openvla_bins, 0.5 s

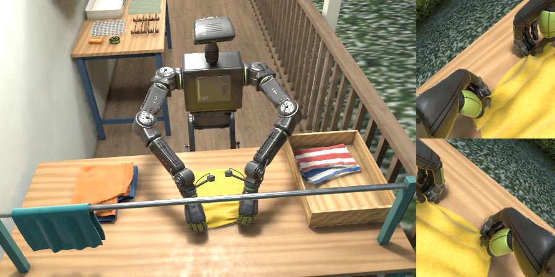R -23 353 1556, 15 65 74, 25 70 -67, 2, tips 16 43 120, 21 58 123, 4 61 124, -13 61 121, -28 62 109. L 135 330 1573, -11 67 74, 14 -72 68, 3, tips 16 -43 120, 21 -59 123, 4 -61 124, -12 -61 121, -28 -63 109. Base. Camera 2119, -3 -75 -66

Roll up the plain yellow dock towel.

128 133 131 128 128 128 0 127 123 131 128 129 129 128 127 128 128 126 128 128 126 128 128 134 130 130 128 128 0 127 132 131 128 128 129 128 129 128 128 130 128 128 130 128 128 128 128
